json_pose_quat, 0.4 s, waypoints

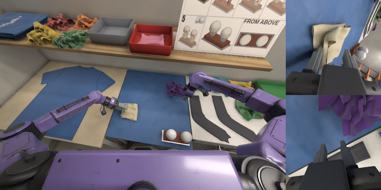R 501 -328 67, 0 0 -100, 86 -51 0, 34. L 419 139 38, -12 -81 -57, -8 -57 82, 50. Base. Head 0 57. Camera 118 -1 695, 54 0 -84, 0 -100 0
{"right": {"position": [0.501, -0.328, 0.067], "rotation": [0.001, -0.870, -0.493, -0.001], "gripper": 0.034}, "left": {"position": [0.419, 0.139, 0.038], "rotation": [0.461, 0.885, -0.062, -0.034], "gripper": 0.050}, "base": [0.000, 0.000, 0.000], "head": [0.000, 1.001]}

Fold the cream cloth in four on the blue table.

{"right": {"position": [0.502, -0.327, 0.067], "rotation": [-0.003, -0.867, -0.499, 0.001]}, "left": {"position": [0.422, 0.155, 0.054], "rotation": [0.398, 0.915, -0.063, -0.030], "gripper": 0.060}, "head": [0.002, 1.002]}
